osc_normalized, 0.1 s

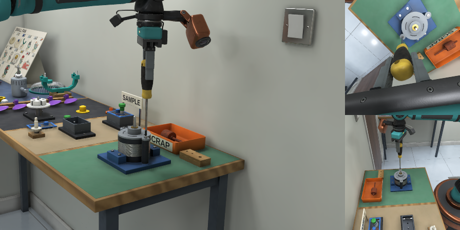R 648 -156 256, 0 -1 -100, 72 69 -1, 33. Camera -278 -803 442, 83 51 -25, 53 -85 4

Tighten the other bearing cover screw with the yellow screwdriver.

[0.001, 0.004, 0.000, -0.009, 0.001, 0.333, 0.58]
